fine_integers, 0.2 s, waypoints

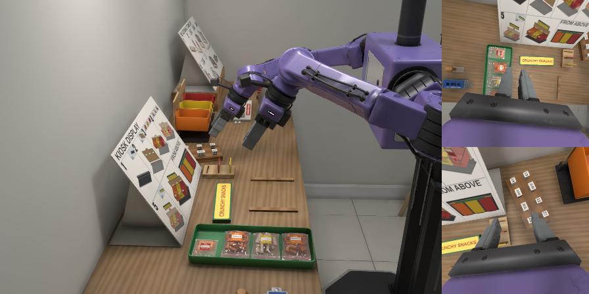R 603 -105 136, 56 1 -83, 2 -100 0, 65. L 470 288 273, 50 -5 -87, -9 -100 0, 18. Base. Camera 430 1259 725, 10 -90 -43, -99 -10 -3
60257,-10544,13594,-29985,-244,-9271,6476,46989,28814,27343,30088,-1328,8048,1759,0,0,0

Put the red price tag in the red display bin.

59077,-3929,11792,-29663,-332,-9988,6476,46982,28829,27375,30049,-1284,8050,1759,-2,0,0
